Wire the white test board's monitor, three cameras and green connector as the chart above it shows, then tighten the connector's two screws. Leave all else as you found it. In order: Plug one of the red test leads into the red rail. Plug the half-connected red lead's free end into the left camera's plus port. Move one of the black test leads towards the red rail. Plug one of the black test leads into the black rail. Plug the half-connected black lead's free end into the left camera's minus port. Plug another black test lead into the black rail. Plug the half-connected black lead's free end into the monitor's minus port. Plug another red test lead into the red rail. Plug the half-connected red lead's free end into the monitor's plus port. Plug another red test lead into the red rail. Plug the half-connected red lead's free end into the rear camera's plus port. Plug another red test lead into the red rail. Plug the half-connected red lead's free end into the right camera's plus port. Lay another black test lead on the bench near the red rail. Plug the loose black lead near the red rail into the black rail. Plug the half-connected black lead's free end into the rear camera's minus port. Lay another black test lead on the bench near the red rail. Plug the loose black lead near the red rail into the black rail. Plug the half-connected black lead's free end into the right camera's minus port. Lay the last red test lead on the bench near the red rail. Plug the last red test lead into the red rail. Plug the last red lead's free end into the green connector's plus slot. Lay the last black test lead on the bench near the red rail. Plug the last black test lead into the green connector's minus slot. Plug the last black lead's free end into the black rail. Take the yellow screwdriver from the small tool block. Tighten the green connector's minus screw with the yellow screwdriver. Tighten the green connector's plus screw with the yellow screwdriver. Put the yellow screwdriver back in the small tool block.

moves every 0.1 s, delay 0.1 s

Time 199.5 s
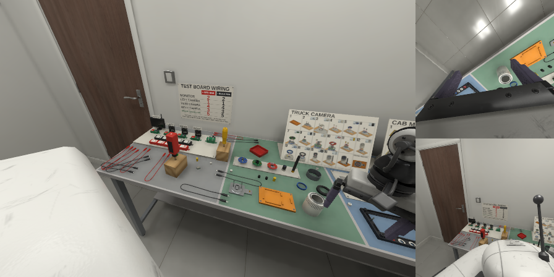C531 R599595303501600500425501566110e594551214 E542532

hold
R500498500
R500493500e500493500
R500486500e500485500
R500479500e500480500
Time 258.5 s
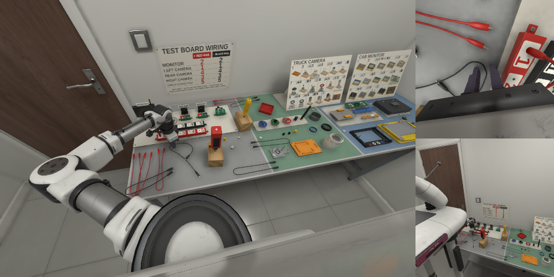C552 R454662364500600500439500580022e416584285 E489552

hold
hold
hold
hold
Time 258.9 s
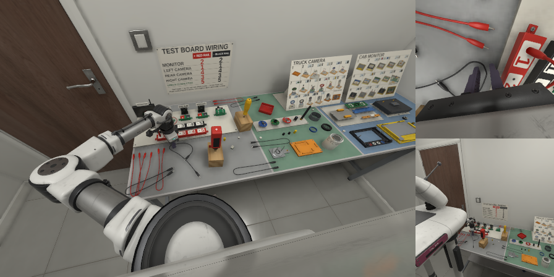C552 R454662364500600500439500580022e416584285 E489552

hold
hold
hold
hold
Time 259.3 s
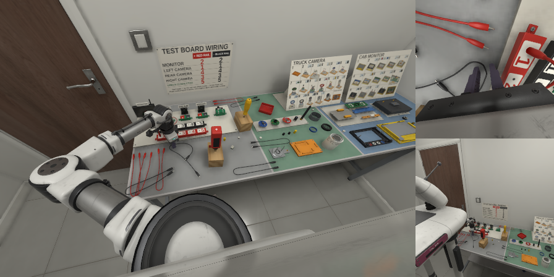C552 R454662364500600500439500580022e416584285 E489552

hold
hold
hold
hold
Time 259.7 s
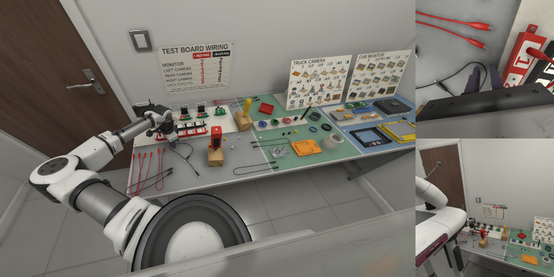C552 R454662364500600500439500580022e416584285 E489552

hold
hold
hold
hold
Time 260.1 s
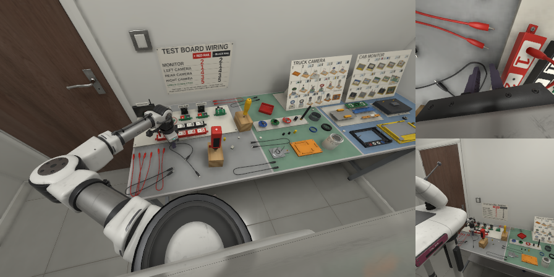C552 R454662364500600500439500580022e416584285 E489552

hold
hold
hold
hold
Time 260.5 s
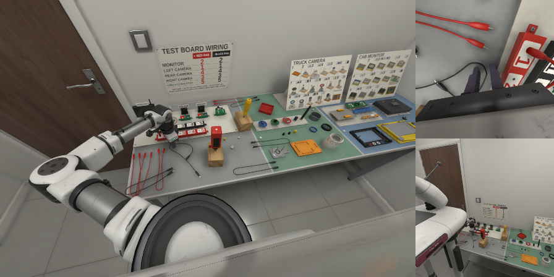C552 R454662364500600500439500580022e416584285 E489552

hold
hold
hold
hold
